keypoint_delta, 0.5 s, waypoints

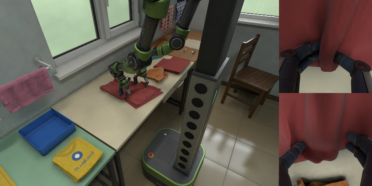R -9 810 1137, -6 100 4, -82 -8 57, 79, tips 0 -48 145, 12 48 147, -12 48 147. L -133 813 994, 0 100 1, 82 1 -57, 5, tips 0 10 142, 12 -12 144, -12 -12 144. Base. Camera 979, -2 62 78, 100 3 0

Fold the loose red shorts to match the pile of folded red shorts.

R501502500478499514518501486t500518499i500486499m500487499 L499503499498500502507501496t500482491i500515494m500515494 B500500500
